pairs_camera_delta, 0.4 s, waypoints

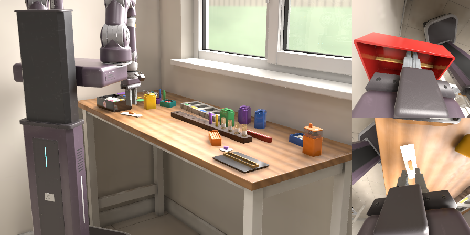R -217 -72 2239, 1 97 24, 60 -20 77, 23. L -666 -185 2343, 1 97 25, 63 19 -75, 4. Base. Camera 1371, -1 -97 -25

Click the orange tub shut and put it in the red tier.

R: position x=-2 y=+44 z=+14 rotation rx=+0.4 ry=-0.4 rz=-0.2 | L: position x=+0 y=+0 z=+0 grip=-4
